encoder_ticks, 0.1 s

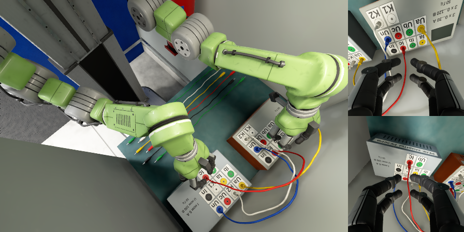R joints -19 -8 71 62 31 -125 -39, 589 -76 230, 46 -7 -89, -9 99 -12, 16, tips 18 -16 147, 18 16 147, -18 16 147, -18 -16 147. L joints -1 27 49 41 39 -111 -77, 726 172 231, 42 -6 -91, 39 91 12, 18, tips 18 16 147, 18 -18 147, -18 -16 147, -18 16 147. Torso joints 748. Base. Camera 543 -99 746, -24 19 -95, 76 65 -6
1827,1961,2861,2752,2403,625,1606,16,18,-16,147,18,16,147,-18,16,147,-18,-16,147,2034,2356,2601,2511,2492,781,1176,18,18,16,147,18,-18,147,-18,-16,147,-18,16,147,748,0,0,2048

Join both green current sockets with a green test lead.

1828,1958,2887,2732,2447,558,1555,21,18,-18,147,18,19,147,-18,18,147,-18,-18,147,2037,2290,2667,2542,2522,682,1128,21,18,19,147,18,-19,146,-18,-18,147,-18,19,147,748,0,0,2048
